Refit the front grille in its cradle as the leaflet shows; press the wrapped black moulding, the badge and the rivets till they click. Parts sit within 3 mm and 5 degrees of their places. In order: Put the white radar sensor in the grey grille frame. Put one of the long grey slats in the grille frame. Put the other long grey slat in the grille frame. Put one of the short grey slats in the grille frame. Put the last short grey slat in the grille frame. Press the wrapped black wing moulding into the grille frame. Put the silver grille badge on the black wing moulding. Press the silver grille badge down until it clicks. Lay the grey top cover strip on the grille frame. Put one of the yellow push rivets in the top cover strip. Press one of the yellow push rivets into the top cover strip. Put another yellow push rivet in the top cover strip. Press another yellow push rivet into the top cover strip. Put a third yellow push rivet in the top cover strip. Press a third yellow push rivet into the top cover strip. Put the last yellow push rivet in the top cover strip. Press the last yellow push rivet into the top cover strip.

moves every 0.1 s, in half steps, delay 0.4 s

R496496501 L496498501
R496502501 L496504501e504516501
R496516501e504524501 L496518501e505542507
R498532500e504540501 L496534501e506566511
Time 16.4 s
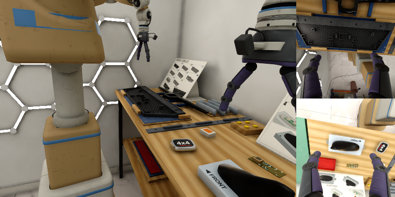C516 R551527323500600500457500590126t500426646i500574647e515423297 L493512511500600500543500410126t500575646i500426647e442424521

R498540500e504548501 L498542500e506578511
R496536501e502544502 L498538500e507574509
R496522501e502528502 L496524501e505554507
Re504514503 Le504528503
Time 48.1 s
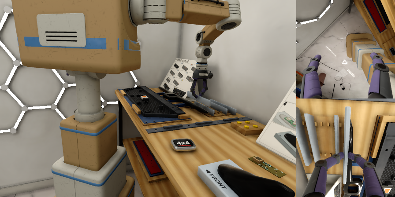C516 R569558480500600501405500467006t500489645i500511646e576463432 L397538509500600500595500469126t500575646i500426647e351444522

R391498488501500504500e479508551
R391498486e472510560
R393498486501500504500e463506568
R391498488e454508575
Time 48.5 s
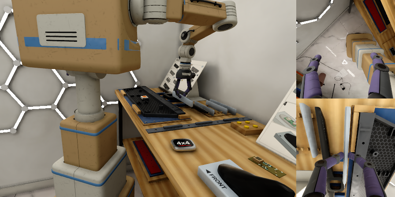C516 R544558477498600501405499467006t500489645i500511646e574464439 L397538509500600500595500469126t500575646i500426647e351444522

R398500490
R408502488e445510570
R438516490500500502500e458506548
R469528494e473510526
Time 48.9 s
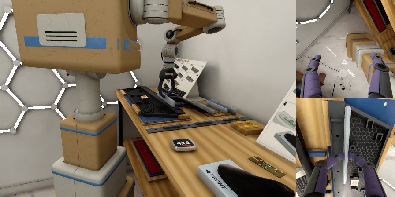C516 R524558475497600502406498467006t500489645i500511646e569465449 L397538509500600500595500469126t500575646i500426647e351444522

R492524497
R500510498
hold
R500498498
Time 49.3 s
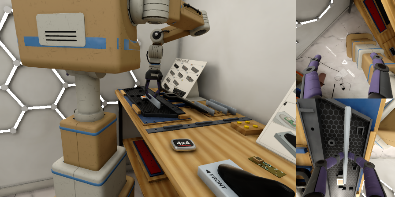C516 R508561474496600502406497467006t500489645i500511646e558467464 L396538509500600500595500469126t500575646i500426647e351444522

hold
hold
hold
hold
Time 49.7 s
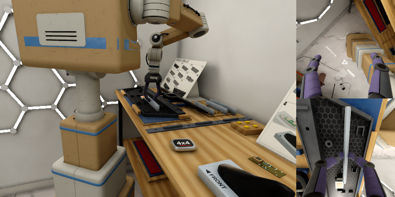C516 R507563474496600502406497467006t500489645i500511646e556469465 L396538509500600500595500469126t500575646i500426647e351444522

R501498496
R503498496
hold
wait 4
R500498498
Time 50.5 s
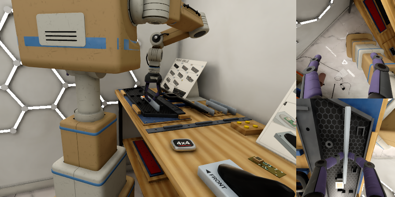C516 R508564474496600502406497467006t500489645i500511646e557469464 L396538509500600500595500469126t500575646i500426647e351444522

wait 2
R500502498502502502500
R500506498504502501500
R499508496
R499508496
R499508496
R501506494
R503504492
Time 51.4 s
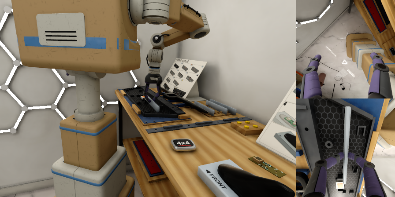C516 R508565474495600504405497468006t500489645i500511646e557470463 L396538509500600500595500469126t500575646i500426647e351444522

R503502492
R499506496498500500500
R498510500496500499500
R498510500496500499500
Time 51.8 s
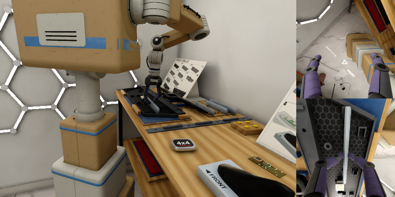C516 R508567473495600504405497468006t500489645i500511646e558472463 L396538509500600500595500469126t500575646i500426647e351444522

R498506500496500499500
R500502500
R500500500
hold
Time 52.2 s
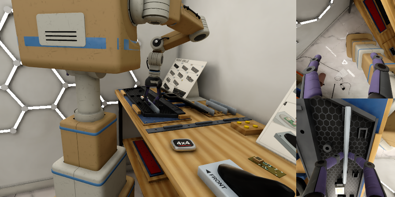C516 R508569473496600502405496468006t500489645i500511646e557473463 L396538509500600500595500469126t500575646i500426647e351444522

hold
Rt500510495i500484493
Rt500500501i500499500
Rt500498500i500502500
Rt500496500i500504500
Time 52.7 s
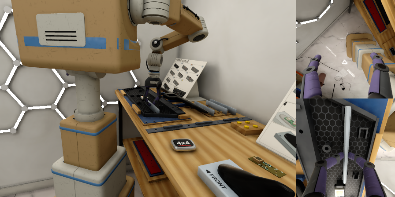C516 R508569473496600500405496468006t500489645i500512646e556474464 L396538509500600500595500469126t500575646i500426647e351444522

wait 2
Rt500498500
Ri500501500
Rt500498500i500501500
Ri500501500
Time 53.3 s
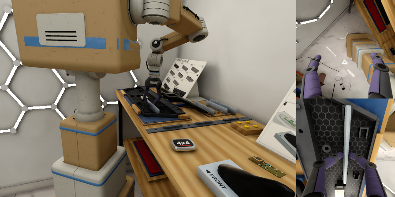C516 R508570473496600500405496468016t500484646i500516646e556474464 L396538509500600500595500469126t500575646i500426647e351444522

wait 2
R500474498
R500450498
R500446498499500496500i500501500
R499454496499500492500
R498474498
R500490498
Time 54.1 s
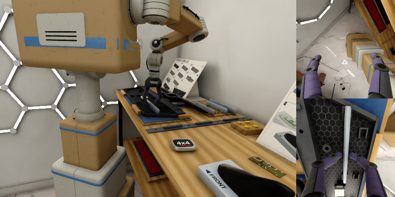C516 R508568473496600500405496468018t500482646i500517646e556473464 L396538509500600500595500469126t500575646i500426647e351444522

hold
hold
B501500501
B505501511
